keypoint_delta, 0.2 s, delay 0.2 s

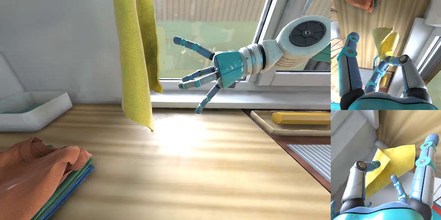R 51 91 303, -89 39 25, -27 -1 -96, 37, tips 0 -25 123, 93 0 112, 0 26 123, -96 0 108. L -57 -100 294, -1 100 0, -81 -1 59, 1, tips 0 8 120, 75 0 122, 0 -6 119, -75 0 121. Base. Head 0 30. Camera 275, 0 50 87, 100 0 0

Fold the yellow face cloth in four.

R477499495502496504500495514i504500496m500499500r500500500 L500500500504500497496500503t500489493i500500500m500516489r500500500 B500500500 E500500
